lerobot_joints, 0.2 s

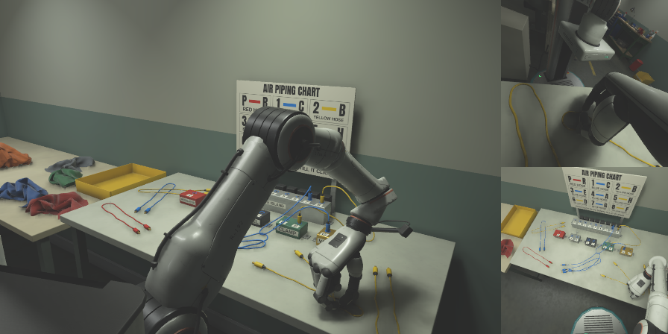R joints 35 37 87 -138 -113 56, 435 -276 2, -11 -9 -99, -61 79 -1, 0, tips 24 53 154, 26 78 156, 9 62 93, -14 60 81, -30 57 74. Torso joints 471. Base. Camera -350 -231 596, 93 21 -30, 23 -97 1
{"j1.pos": 34.6, "j2.pos": 37.5, "j3.pos": 86.9, "j4.pos": -138.4, "j5.pos": -113.3, "j6.pos": 56.4, "grip.pos": 0, "thumb_x.pos": 24.1, "thumb_y.pos": 52.8, "thumb_z.pos": 154.3, "index_x.pos": 26.2, "index_y.pos": 78.3, "index_z.pos": 155.9, "middle_x.pos": 9.3, "middle_y.pos": 61.7, "middle_z.pos": 92.5, "ring_x.pos": -14.3, "ring_y.pos": 60.1, "ring_z.pos": 81.4, "little_x.pos": -30.5, "little_y.pos": 57.2, "little_z.pos": 74.2, "t1.pos": 471.1, "forward.pos": 0.0, "left.pos": 0.0, "turn_left.pos": 0.0}

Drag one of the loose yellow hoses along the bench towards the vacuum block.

{"j1.pos": 34.6, "j2.pos": 37.5, "j3.pos": 86.9, "j4.pos": -138.4, "j5.pos": -113.3, "j6.pos": 56.4, "grip.pos": 18, "thumb_x.pos": 23.4, "thumb_y.pos": 32.7, "thumb_z.pos": 155.0, "index_x.pos": 24.1, "index_y.pos": 97.4, "index_z.pos": 156.2, "middle_x.pos": 9.3, "middle_y.pos": 61.7, "middle_z.pos": 99.9, "ring_x.pos": -14.3, "ring_y.pos": 57.5, "ring_z.pos": 92.7, "little_x.pos": -30.0, "little_y.pos": 55.2, "little_z.pos": 83.3, "t1.pos": 471.1, "forward.pos": 0.0, "left.pos": -0.1, "turn_left.pos": 0.0}
